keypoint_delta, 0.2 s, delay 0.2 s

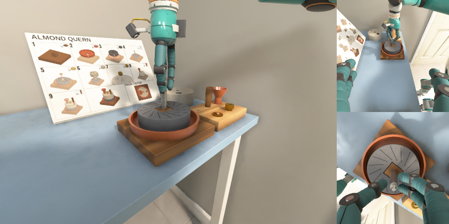R -10 68 347, 0 100 0, 16 0 99, 18, tips 0 -18 146, 12 17 147, -12 17 147. L -303 -129 136, 67 56 48, 58 0 -81, 126, tips 0 75 145, 12 -74 147, -12 -74 147. Base. Head -31 22. Camera 1002, 0 37 93, 100 0 0

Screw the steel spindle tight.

R502499500534501507465500496t500500500i500500500m500500500 L500500500 B500500500
